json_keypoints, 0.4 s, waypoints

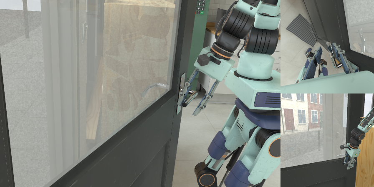R 343 247 1013, 31 -16 -94, 79 -51 35, 46. Camera 580 1059 1355, -9 -93 -36, -100 6 7
{"arm": {"points": [305.3, 265.7, 1125.2, 316.4, 263.4, 1001.3, 368.7, 229.9, 1024.3]}}

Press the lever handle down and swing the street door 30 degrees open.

{"arm": {"points": [309.9, 277.0, 1143.1, 316.2, 278.1, 1018.8, 370.2, 245.4, 1038.8]}}
